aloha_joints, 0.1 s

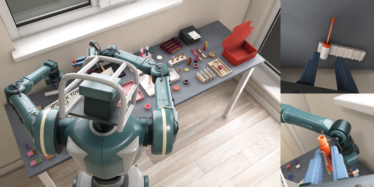R joints 87 4 -98 59 -15 40 -83, 523 202 336, -10 95 -29, 99 11 0, 15. L joints 73 43 -95 63 -99 64 40, 577 357 78, 13 5 -99, -29 96 1, 29. Torso joints 482. Base. Camera -455 -101 1366, 60 -3 -80, -1 -100 2
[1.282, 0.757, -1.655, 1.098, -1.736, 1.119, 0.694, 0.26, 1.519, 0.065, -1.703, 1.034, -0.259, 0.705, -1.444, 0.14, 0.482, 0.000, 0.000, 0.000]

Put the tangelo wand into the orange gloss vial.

[1.282, 0.764, -1.651, 1.105, -1.734, 1.114, 0.693, 0.26, 1.518, 0.065, -1.703, 1.034, -0.259, 0.705, -1.444, 0.00, 0.482, 0.000, 0.000, 0.000]
